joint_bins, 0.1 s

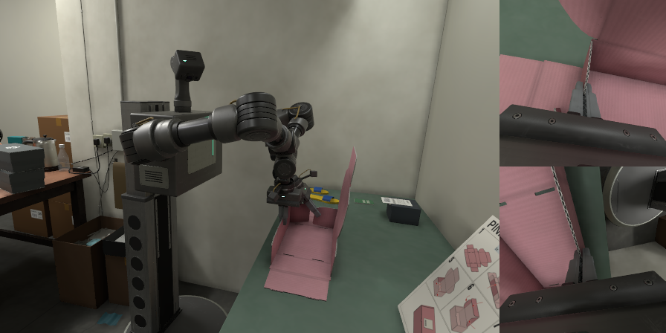R joints 107 7 -113 107 -57 9 98, 455 -18 74, -1 15 -99, -100 -5 0, 3. L joints 103 11 -123 120 -72 -43 22, 554 140 60, 67 3 -74, 3 -100 -1, 3. Torso joints 657. Base. Camera 663 -970 493, -33 92 -23, 94 34 3

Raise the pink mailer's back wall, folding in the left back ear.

128 128 128 128 128 128 128 2 128 128 128 128 128 128 128 1 128 128 128 128
